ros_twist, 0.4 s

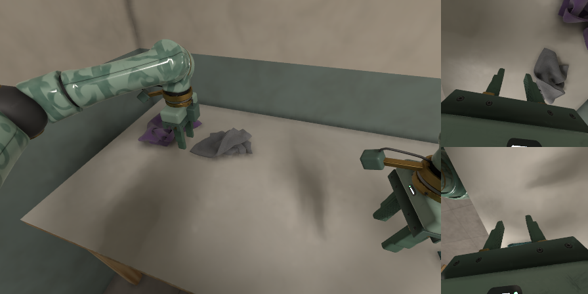R 410 -210 973, -1 0 -100, 100 -1 -1, 46. L 538 247 964, 3 0 -100, 100 1 3, 42. Base. Head 18 42. Camera 178 26 1303, 71 23 -67, 31 -95 0

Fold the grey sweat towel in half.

right_twist: {linear: {x: 0.000, y: 0.000, z: 0.000}, angular: {x: 0.00, y: 0.00, z: 0.00}}
right_gripper: {position: 0.046}
left_twist: {linear: {x: 0.158, y: 0.041, z: -0.039}, angular: {x: -0.01, y: -0.13, z: 0.00}}
left_gripper: {position: 0.042}
cmd_vel: {linear: {x: 0.000, y: 0.000}, angular: {z: 0.000}}
head: {pan: 0.00, tilt: 0.00}
